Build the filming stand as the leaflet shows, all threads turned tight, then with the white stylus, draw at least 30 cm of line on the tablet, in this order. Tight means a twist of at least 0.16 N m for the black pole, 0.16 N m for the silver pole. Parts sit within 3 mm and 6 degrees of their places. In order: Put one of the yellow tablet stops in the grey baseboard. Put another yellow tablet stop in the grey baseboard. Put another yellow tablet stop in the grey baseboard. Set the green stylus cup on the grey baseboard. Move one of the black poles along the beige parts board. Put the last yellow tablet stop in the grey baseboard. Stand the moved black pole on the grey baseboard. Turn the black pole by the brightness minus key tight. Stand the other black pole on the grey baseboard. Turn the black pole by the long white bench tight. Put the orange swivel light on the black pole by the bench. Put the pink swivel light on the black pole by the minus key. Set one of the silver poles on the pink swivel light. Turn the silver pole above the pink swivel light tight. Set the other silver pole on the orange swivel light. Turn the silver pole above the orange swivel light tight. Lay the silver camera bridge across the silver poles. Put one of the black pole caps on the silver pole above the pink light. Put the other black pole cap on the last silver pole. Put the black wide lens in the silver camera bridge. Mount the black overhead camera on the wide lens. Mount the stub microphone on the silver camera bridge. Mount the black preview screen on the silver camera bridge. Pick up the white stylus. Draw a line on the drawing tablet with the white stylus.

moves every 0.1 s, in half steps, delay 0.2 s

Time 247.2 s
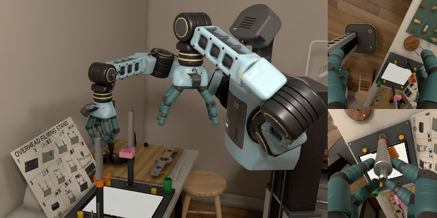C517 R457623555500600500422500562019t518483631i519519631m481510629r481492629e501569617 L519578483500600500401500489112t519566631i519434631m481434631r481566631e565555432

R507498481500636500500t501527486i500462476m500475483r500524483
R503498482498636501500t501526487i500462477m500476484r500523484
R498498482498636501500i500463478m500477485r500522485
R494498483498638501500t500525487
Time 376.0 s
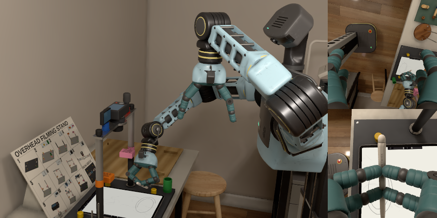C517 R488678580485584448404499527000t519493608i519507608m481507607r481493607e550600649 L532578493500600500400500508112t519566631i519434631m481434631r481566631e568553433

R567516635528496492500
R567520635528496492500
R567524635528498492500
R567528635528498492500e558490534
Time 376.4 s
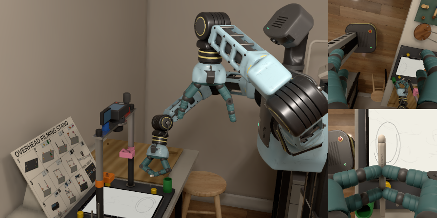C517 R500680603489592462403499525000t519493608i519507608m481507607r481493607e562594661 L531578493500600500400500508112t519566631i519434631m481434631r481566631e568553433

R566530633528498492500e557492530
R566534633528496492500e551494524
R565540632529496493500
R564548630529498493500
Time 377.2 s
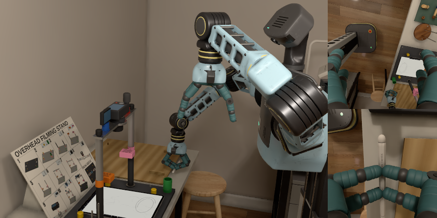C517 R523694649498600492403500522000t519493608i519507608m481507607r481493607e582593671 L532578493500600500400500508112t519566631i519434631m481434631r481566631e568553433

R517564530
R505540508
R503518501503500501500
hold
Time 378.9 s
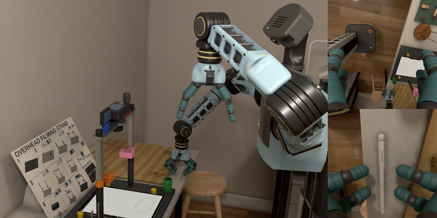C517 R528704659500600500402500522033t519476609i519525609m481525609r481475609e582596671 L531578493500600500400500508112t519566631i519434631m481434631r481566631e568553433

R520380480
R519400481
R515426486i500499500
R508458490
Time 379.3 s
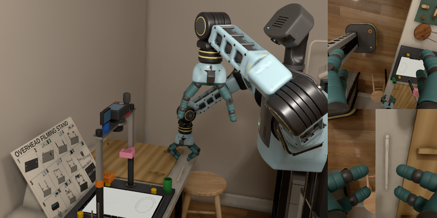C517 R530685657499600500402499522034t519475609i519525610m481525610r481475610e595591674 L532578493500600500400500508112t519566631i519434631m481434631r481566631e568553433

hold
hold
hold
hold
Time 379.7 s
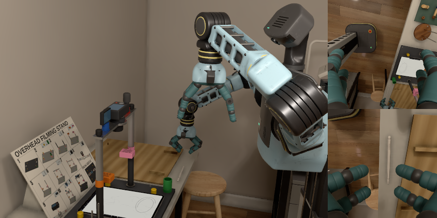C517 R532675655500600500402500522033t519475609i519525610m481525610r481475610e600590674 L532578493500600500400500508112t519566631i519434631m481434631r481566631e568553433

hold
hold
hold
hold
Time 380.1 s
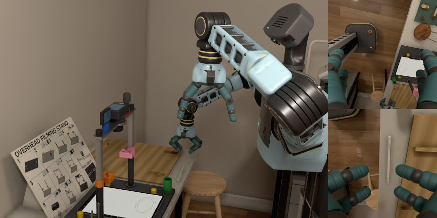C517 R532675655500600500402500522033t519475609i519524610m481525610r481475610e600590674 L532578493500600500400500508112t519566631i519434631m481434631r481566631e568553433

hold
hold
hold
hold
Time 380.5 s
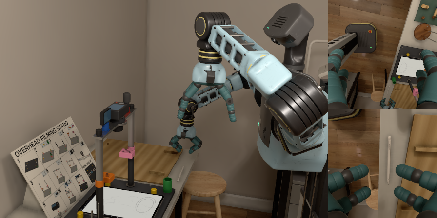C517 R532675655500600500402500522033t519475609i519524610m481525610r481475610e600590674 L532578493500600500400500508112t519566631i519434631m481434631r481566631e568553433

done
